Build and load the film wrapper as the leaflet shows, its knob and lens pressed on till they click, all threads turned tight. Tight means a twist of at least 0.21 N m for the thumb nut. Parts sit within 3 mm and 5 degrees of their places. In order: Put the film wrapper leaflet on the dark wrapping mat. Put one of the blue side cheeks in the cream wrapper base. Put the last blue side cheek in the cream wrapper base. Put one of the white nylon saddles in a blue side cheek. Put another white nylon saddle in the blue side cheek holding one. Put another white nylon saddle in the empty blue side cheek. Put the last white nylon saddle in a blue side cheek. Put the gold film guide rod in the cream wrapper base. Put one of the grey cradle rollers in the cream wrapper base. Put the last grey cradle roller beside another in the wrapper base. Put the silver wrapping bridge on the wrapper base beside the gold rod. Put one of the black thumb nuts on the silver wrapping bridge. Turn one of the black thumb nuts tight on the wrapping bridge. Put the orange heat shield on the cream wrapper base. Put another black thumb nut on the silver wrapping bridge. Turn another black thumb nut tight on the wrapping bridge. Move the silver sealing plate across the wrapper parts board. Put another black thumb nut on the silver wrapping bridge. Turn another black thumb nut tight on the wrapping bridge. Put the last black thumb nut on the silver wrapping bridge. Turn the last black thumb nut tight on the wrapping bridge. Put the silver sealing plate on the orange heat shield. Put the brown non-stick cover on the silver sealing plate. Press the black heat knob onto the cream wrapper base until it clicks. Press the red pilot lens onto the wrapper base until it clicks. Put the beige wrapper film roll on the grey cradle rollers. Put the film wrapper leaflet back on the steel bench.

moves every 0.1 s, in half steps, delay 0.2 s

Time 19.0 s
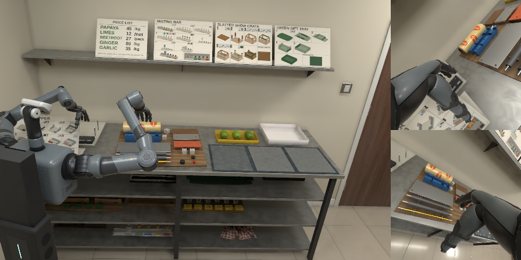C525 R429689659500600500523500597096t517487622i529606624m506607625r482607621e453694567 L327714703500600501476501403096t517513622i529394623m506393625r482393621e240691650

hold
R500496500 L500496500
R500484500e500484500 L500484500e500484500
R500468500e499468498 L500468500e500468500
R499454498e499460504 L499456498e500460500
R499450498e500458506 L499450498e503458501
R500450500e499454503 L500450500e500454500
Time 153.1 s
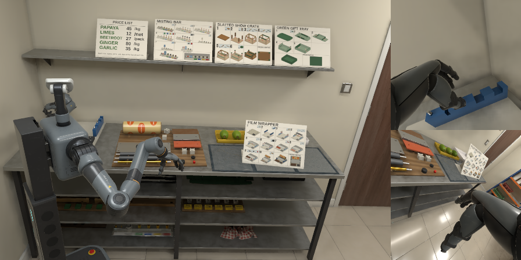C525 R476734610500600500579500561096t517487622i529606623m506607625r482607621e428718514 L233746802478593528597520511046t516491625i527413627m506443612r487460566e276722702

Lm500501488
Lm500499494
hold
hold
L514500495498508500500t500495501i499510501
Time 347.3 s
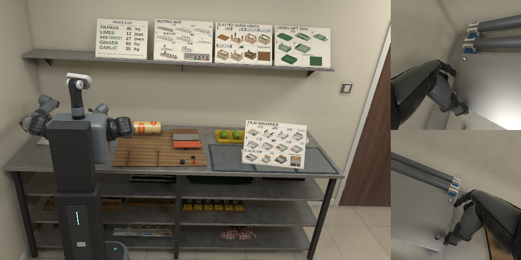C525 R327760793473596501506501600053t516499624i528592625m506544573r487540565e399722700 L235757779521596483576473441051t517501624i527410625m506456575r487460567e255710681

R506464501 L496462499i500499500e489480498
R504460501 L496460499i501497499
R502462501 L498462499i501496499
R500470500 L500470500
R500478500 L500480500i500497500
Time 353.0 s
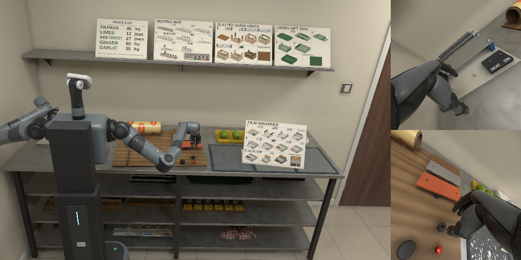C525 R508757718500600500523500597038t517519624i526574625m506574624r487540567e469726614 L270731728500600500508500400053t517501624i528407625m506456575r487460567e229711628

hold
hold
hold
hold
R500500500
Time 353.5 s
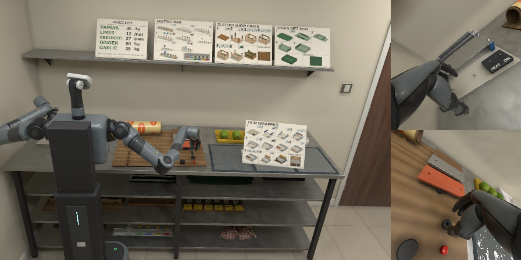C525 R508763718500600500523500597038t517519624i526574625m506574624r487540567e467728614 L270731727500600500508500400053t517501624i528407625m506456575r487460567e229711627

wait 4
L500502502
hold
hold
hold
R500514500
R500528498
R498540499
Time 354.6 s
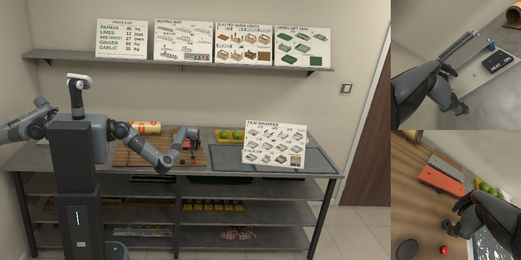C525 R508763718500600500523500597038t517519624i526574625m506574624r487540567e467728614 L270731728500600500508500400053t517501624i528407625m506456575r487460567e229711628

R498542499502500500500
R500536500
R502524500
R500514498
hold
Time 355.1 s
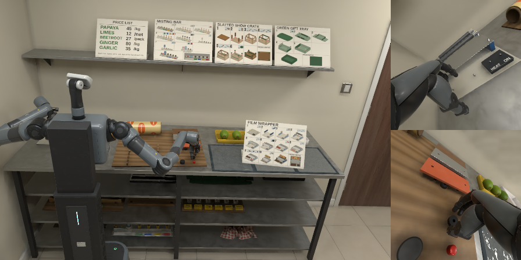C525 R508773718500600501523499597038t517519624i526574625m506574624r487540567e465731614 L270731728500600500508500400053t517501624i528407625m506456575r487460567e229711628

hold
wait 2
Rt500504499i500496499m500498500
Rt500507500i499494500m500495500
Rt500506500
Rt500504500i500496500m500495500
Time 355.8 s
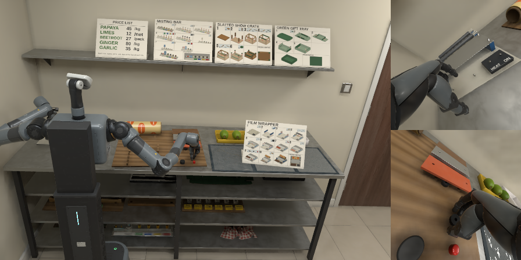C525 R508774718500600501523499597036t517521624i526572625m506573624r487540567e465732614 L270731728500600500508500400053t517501624i528407625m506456575r487460567e229711628

Rt500505500i499494500m500495500
Ri499494500m500495500
Rt500505500i499495500m500495500
Rt500502500i500498500m500499500
Rt501514496i500494498m500495498r500500498
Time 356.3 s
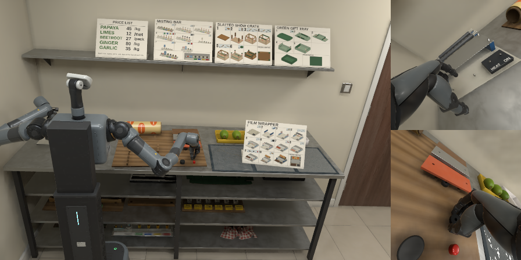C525 R508774718500600501523499597023t517526624i525565625m506566625r487540567e465732614 L270731728500600500508500400053t517501624i528407625m506456575r487460567e229711628

Rt502526491i499488496m500489495r500500497
Rt504534486i499483494m500485493
Rm500484493r500500497
Rt504532487i499482493m500483492r500500497
hold
Rr500500497
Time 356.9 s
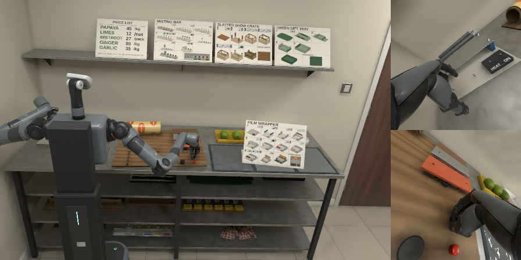C525 R508774718500600501523499597019t517529623i525564625m506566625r487540564e465732614 L270731728500600500508500400053t517501624i528407625m506456575r487460567e229711628

R500496500
R500482500
R500460502m500483493r500501497
R500434500e518474498
R496414501
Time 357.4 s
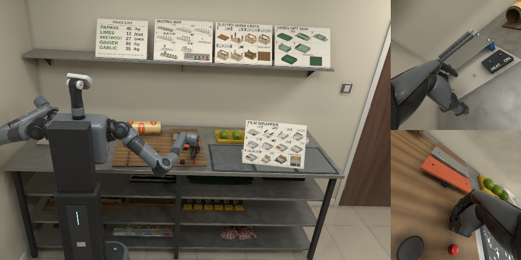C525 R508773718500600501523499597019t517529623i525563625m506566624r487540560e465731613 L270731728500600500508500400053t517501624i528407625m506456575r487460567e229711628

R477400508500494500500
R454398515498488500500t503526491i499486496m500486495r500501499
R420428525499480502500t502524492i499487496m500487495 L500500500
R392466536500474502500t503528490i499485495m500485494r500501499
R378488540500470500500t503531488i499483494m500483493
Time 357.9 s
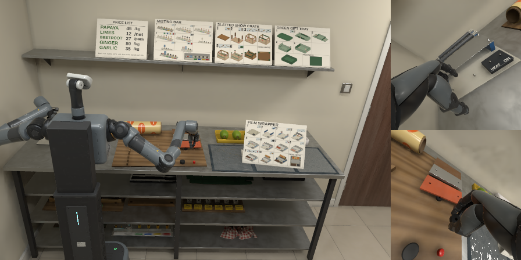C525 R503750720501600501519499598019t517529623i525563625m506566625r487542557e470724614 L270731728500600500508500400053t517501624i528407625m506456575r487460567e229711628

R376496540500470500500t504532486i499482493m500482492
R376500540500470500500t504532487
R376500540500468502500
R376500540499468502500
R376500540500470502500
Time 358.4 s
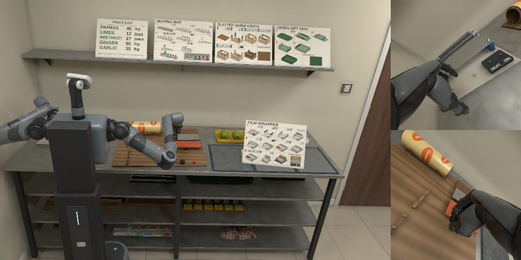C525 R472745730501600501492500600019t517529623i525563625m506566625r486542556e472724620 L270731728500600500508500400053t517501624i528407625m506456575r487460567e229711628

R378498540500470502500
R376498540500470502500
R376498540500470502500
R376500540502470501500
R376500542502470501500
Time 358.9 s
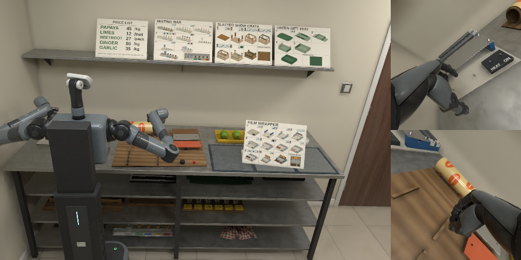C525 R438745741500600500464500593019t517529623i525563625m506565625r486542556e474722637 L270731728500600500508500400053t517501624i528407625m506456575r487460567e229711628

R374500543500468502500
R374498541500468502500
R374498541500470502500
R374498541500470502500
R374498541500470502500
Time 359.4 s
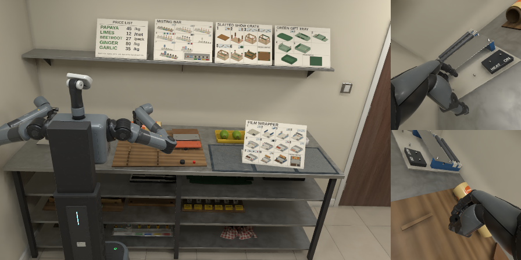C525 R404745752501600499439501579019t517529623i525563625m506565625r486542556e467722662 L270731728500600500508500400053t517501624i528407625m506456575r487460567e229711628

R374498541502470501500
R374500541502470501500
R374500539500468502500
R374498539501468504500
R372498539503470503500
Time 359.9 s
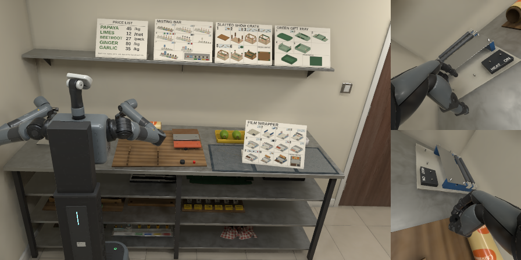C525 R371745763501600499419501559019t517529623i525563625m506565625r486542556e448723686 L270731728500600500508500400053t517501624i528407625m506456575r487460567e229711628

R372498539502470501500
R374500539500470502500
R379500537500470502500
R396506531500476502500
R419512522502482501500
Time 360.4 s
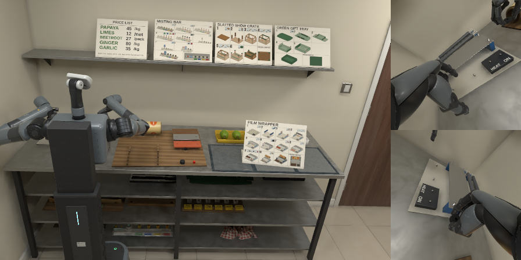C525 R337745774501600499406501533019t517529623i525563625m506565625r486542556e418715703 L270731728500600500508500400053t517501624i528407625m506456575r487460567e229711628

R455522511502490501500
R482526504502496501500
R499520502t504529489i499485495m500484493
Rt503523492i499488496m500487494r500501500
hold
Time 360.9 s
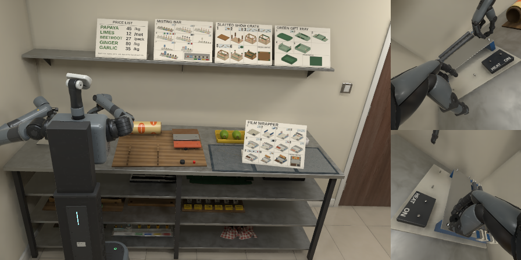C525 R320749779501600500402501519019t517529623i525563625m506565625r486542556e397707706 L270731728500600500508500400053t517501624i528407625m506456575r487460567e229711628

hold
hold
hold
R502508501498500500500
R503516503496500501500
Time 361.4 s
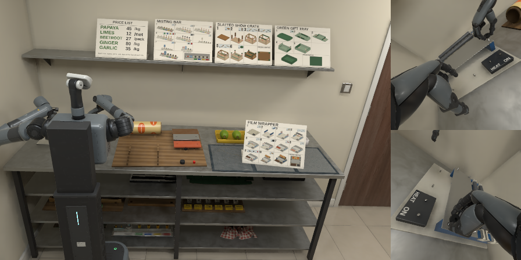C525 R320750779500600500402500519020t517528623i525563625m506565624r486543556e397707706 L270731728500600500508500400053t517501624i528407625m506456575r487460567e229711628

R500518502
R500514500
R500508500
R500502500
hold
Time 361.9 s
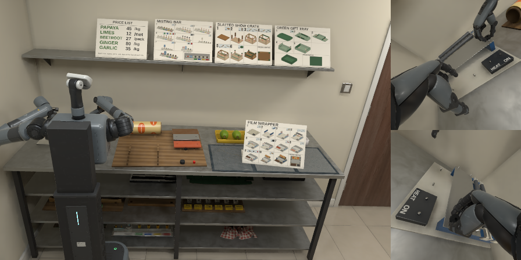C525 R320753780500600498402500520020t517528623i525563625m506565624r486543556e396708706 L270731728500600500508500400053t517501624i528407625m506456575r487460567e229711628

hold
R500506500
R500512500500504500500
R500510500500528500500
R498504500500556500500
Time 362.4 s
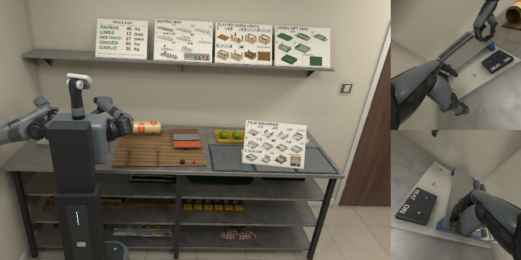C525 R320754780500600499402500519020t517528623i525563625m506565624r486543556e395708706 L270731728500600500508500400053t517501624i528407625m506456575r487460567e229711628

R498500500502568500500t502526491i499488496
R499500502502570500500t502529489i499486495m500486494
R499500502500570500500t503532488i499485495m500485494
R499500502500570500500t503534487i499484494m500484493
R499500502500570500500
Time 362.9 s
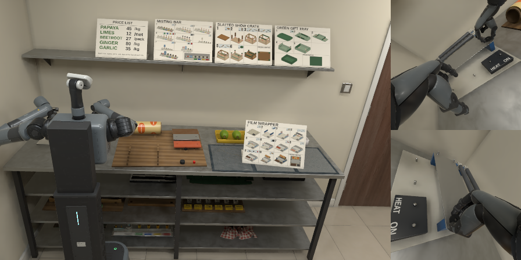C525 R320755780499600499421500562019t517528623i525562625m506565624r486543556e403717703 L270731728500600500508500400053t517501624i528407625m506456575r487460567e229711628

R499500502500566500500
R499500502500542500500
hold
hold
hold
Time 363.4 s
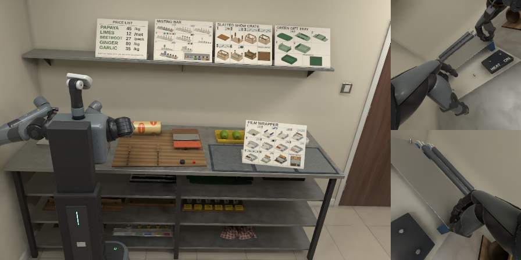C525 R319755780498600500467500594019t515527624i525562624m506565624r486543556e399721701 L270731728500600500508500400053t517501624i528407625m506456575r487460567e229711628

Rt503518495i499492498m500491497
Rt499500500i500499500m500499500
Rt500499500i500501500m500501500
Rt500499500i500502500m500502500
R500502500500500498500t500499500i500502500m500502500
Rt500499500i500503500m500503500
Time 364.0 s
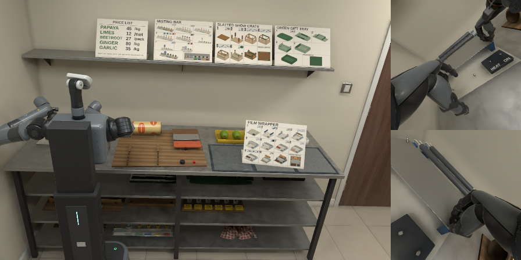C525 R319755780498600500468499595023t515525624i525562625m506566624r486543556e398721701 L270731728500600500508500400053t517501624i528407625m506456575r487460567e229711628

Rt501493499i501509500m500508500r500498504
Rt502492499i501510500r500499505
Rt501495500m500505500r500499505
Rt501499500r500499506
hold
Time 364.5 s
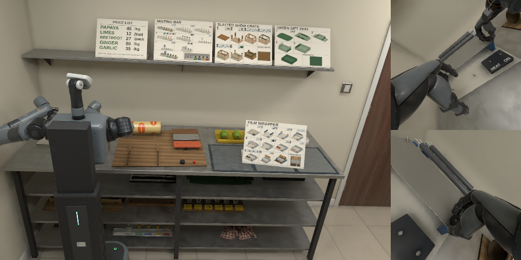C525 R319755780499600500468500595036t516519623i526571625m506573624r487542559e398721701 L270731728500600500508500400053t517501624i528407625m506456575r487460567e229711628

Rt500502500r500499504
Rt500501500
Rr500499502
R502498500
hold
R500498500500484500500
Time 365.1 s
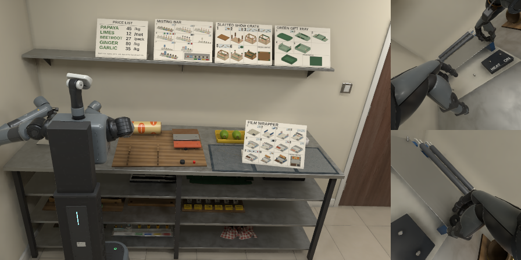C525 R319755780499600500468500595039t517519623i526574625m506574624r487541566e398721701 L270731728500600500508500400053t517501624i528407625m506456575r487460567e229711628

R500500498500456500500
R500498500502452501500
R501496504507474504500
R499496506509492504500
R498498507509500504500
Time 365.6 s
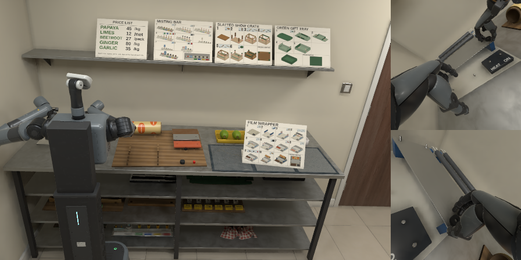C525 R319755780499600500446499584039t517519623i526574625m506574624r487540567e401720701 L270731728500600500508500400053t517501624i528407625m506456575r487460567e229711628

R491498504507502502500
R477498499504500501500
R466500504
R462500513t501504500
R471500525t501507500
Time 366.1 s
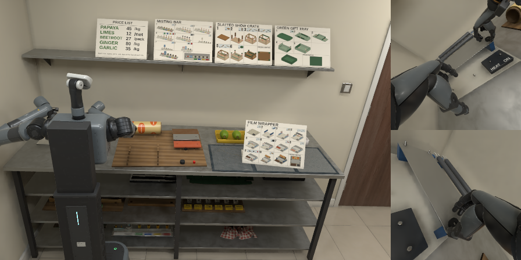C525 R317754781497600507444492582042t516516624i526574625m506574624r487540567e401721701 L270731728500600500508500400053t517501624i528407625m506456575r487460567e229711628

R487502538t500509500
R507502539t499509499
R528500532
R543500518 L504498501
R545500499t498499500
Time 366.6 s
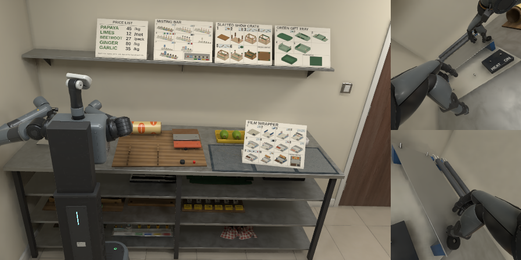C525 R311754788497600507444492582037t519521624i526574625m506575624r487540567e392715702 L270731727500600500509500400053t517501624i528407625m506456575r487460567e229711628

R537502483t498495501e549520499
R524502470t499493501
R506502464t500491501
R489502464t501490501
R474500469t502492501 L498500499
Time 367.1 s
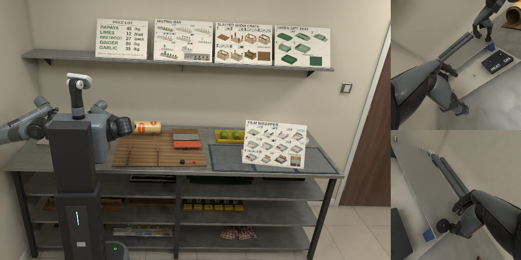C525 R321754788496600508444492582032t515526623i526574625m506575624r487540567e402718702 L270731728500600500508500400053t517501624i528407625m506456575r487460567e229711628

R464500480t504495501
R460500495
R459498510t504502500
R473500525t502505500
R488500536t501507500
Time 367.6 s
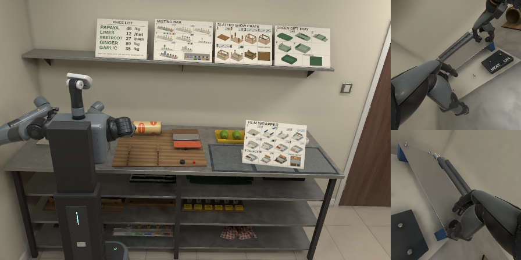C525 R315755782496600507444492582045t516513624i526574625m506575624r487540567e400720701 L270731728500600500508500400053t517501624i528407625m506456575r487460567e229711628

R507500537t499506500 L502500500
R526498533t498506499
R542500521t496504499 L504500501
R550502502t495500499
R544504485t494496500
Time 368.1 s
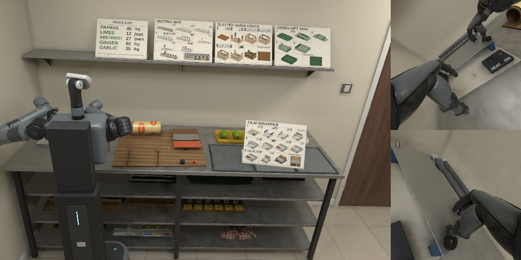C525 R312754789496600507444492582037t521521624i526574625m506575624r487540567e392715703 L270731727500600500509500400053t517501624i528407625m506456575r487460567e229711627

R530504470t496491501
R507502461t498489501
R489502462t500491501
R475500473t501494501 L496500499
R467500483
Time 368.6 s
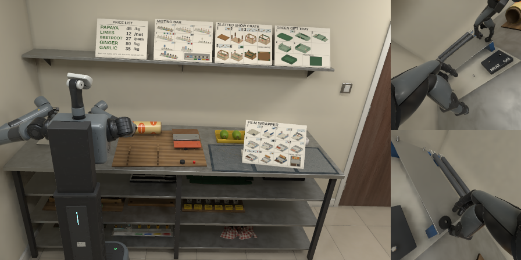C525 R321755786496600508444492582037t514520623i526574625m506575624r487540567e403720701 L271731728500600500508500400053t517501624i528407625m506456575r487460567e229711628

R464500496t503500501
R463500509t504504500
R473500525t503506500
R489500538t502508500
R507500539t500509499 L500500500
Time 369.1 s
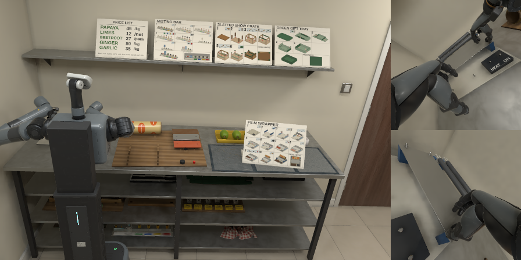C525 R313755782496600507444492582047t516511624i526574625m506575624r487540567e397720701 L270731728500600500508500400053t517501624i528407625m506456575r487460567e229711628

R526500533t498508499
R544500520t496505499e529498508 L504500501
R550502502
R544504485t495496500 L504498501
R530504470t496492501
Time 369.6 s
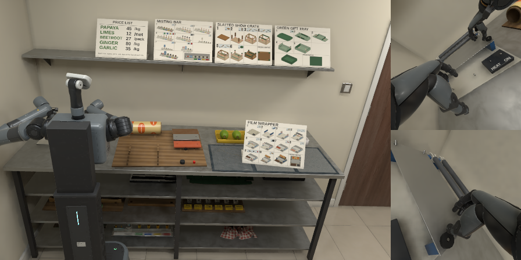C525 R314754790496600507444492582033t520525623i526574625m506575624r487540567e394715703 L270731727500600500509500400053t517501624i528407625m506456575r487460567e229711627

R510504463t498490501
R489502464t500490501
R474500469t502491501 L497500497
R466500479t504494501
R462500495t505499501
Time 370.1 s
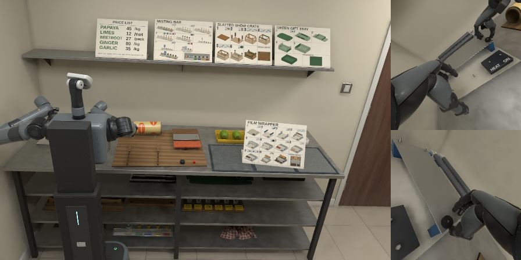C525 R321755784496600508444492582038t513520623i526574625m506575624r487540567e403720701 L271731728500600500508500400053t517501624i528407625m506456575r487460567e229711628

R461500509t505502501 L498500500
R471502524t504506500
R486500536t503509500
R507500539t501509499
R528500532t499507499
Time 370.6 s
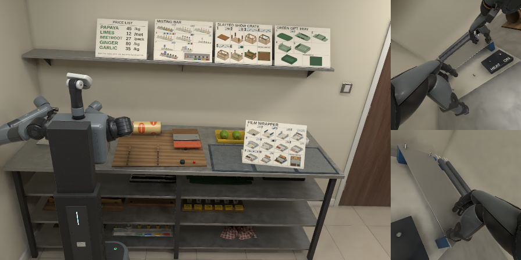C525 R311755784496600507444492582046t518512624i526574625m506575624r487540567e395718701 L270731727500600500508500400053t517501624i528407625m506456575r487460567e229711628

R543502518t497504499 L504498501
R547502499t496500500
R541502484t495496501
R528504471t496491501 L502500500
R510504463t498489502
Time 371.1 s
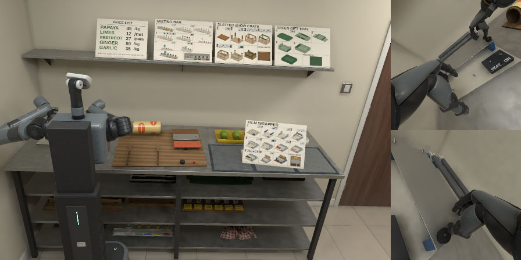C525 R317754790496600508444492582030t520528622i526574625m506575624r487540567e396716703 L270731728500600500509500400053t517501624i528407625m506456575r487460567e229711628

R491502461t499489501
R474500467t501491501e500506498 L497500497
R464500478e486496501
R461500493t504499500
R463500509t504503500
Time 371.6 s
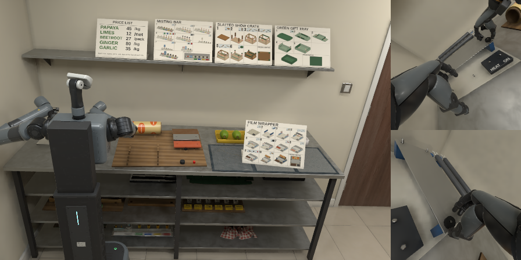C525 R319755783497600507444492582042t513515624i526574625m506575624r487540567e403721701 L271731728500600500508500400053t517501624i528407625m506456575r487460567e229711628

R475502525t503505500
R489500538t502508500
R507500537t500507500
R526500533t498507500
R544502520t496505499 L502498501
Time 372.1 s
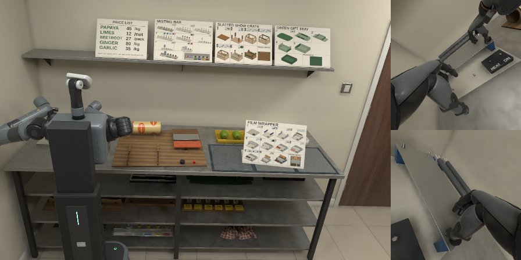C525 R311755786497600507444492582044t519513624i526574625m506575624r487540567e393716702 L270731727500600500509500400053t517501624i528407625m506456575r487460567e229711628

R550502504t495501499 L505498503
R546504485t494496500
R530504470t495492501
R513502468t498491501
R502500481t500492501
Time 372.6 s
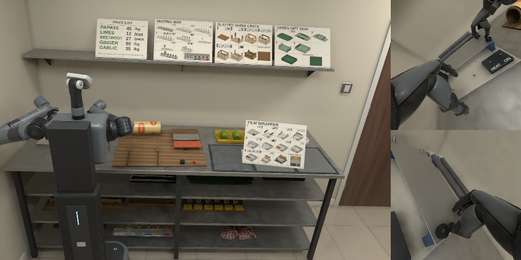C525 R320755789497600507444492582031t517527622i526574625m506575624r487540567e399717702 L270731728500600500508500400053t517501624i528407625m506456575r487460567e229711628

R497500495t501494501 L497500497
hold
Rt502501500
R496500493
R489500480t502503500 L500500500
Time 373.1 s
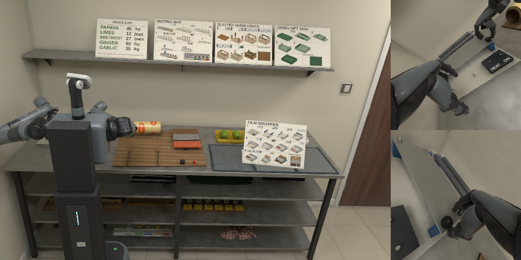C525 R321755785496600507444492582042t515516624i526574625m506575624r487540567e403720701 L270731728500600500508500400053t517501624i528407625m506456575r487460567e229711628

R478500477t502503500
R470500485t503504500
R462498497
R462500511t503506499
R469500526t503509499
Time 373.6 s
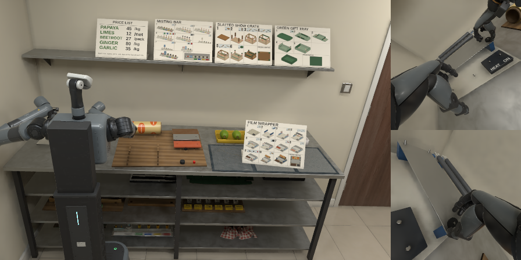C525 R317755782496600507444492582043t516515624i526574625m506575624r487540567e401721701 L271731728500600500508500400053t517501624i528407625m506456575r487460567e229711628

R485500539t501510499
R507500539t499507499
R526500531
R541498515t499498500 L504498499
R545500499t498495501
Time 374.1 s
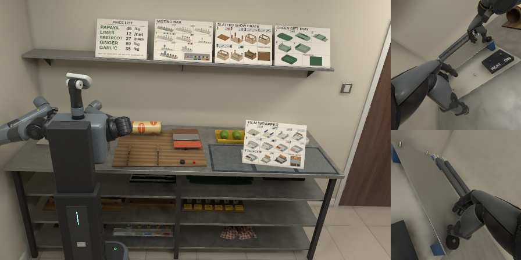C525 R312755788497600507444492582035t519522623i526574625m506575624r487540567e392715702 L270731728500600500509500400053t517501624i528407625m506456575r487460567e229711628

R535502483t498493501
R524504470t497489502e544522496
R505502462t499489501
R490504459t501487502
R474500467t503491501
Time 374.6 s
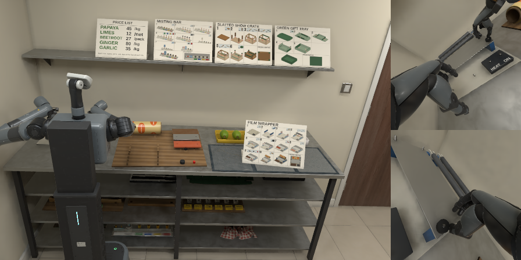C525 R321755788496600508444491582031t515527622i526574625m506575624r487540567e401719702 L270731728500600500508500400053t517501624i528407625m506456575r487460567e229711628

R465498482
R465500498t501502500
R465500510t501505499
R475500525t500506499 L500500500
R488498536t500508499
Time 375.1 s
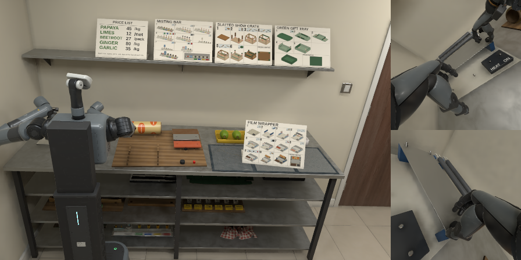C525 R315755782497600507444492582045t517513624i526574625m506575624r487540567e399720701 L270731728500600500508500400053t517501624i528407625m506456575r487460567e229711628

R507500537t499507499
R527502535t497506499
R544502520t496502500 L505500503
R548500503
R541502484t497495501
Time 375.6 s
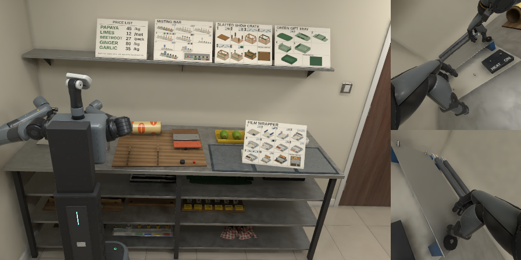C525 R313755789497600507444492582035t519523623i526574625m506575624r487540567e392715702 L270731727500600500509500400053t517501624i528407625m506456575r487460567e229711627

R526502469t498493501
R508502463t499492501
R489502464t501491501 L497498497
R484502469496500499500t503494501
R491504473490500494500
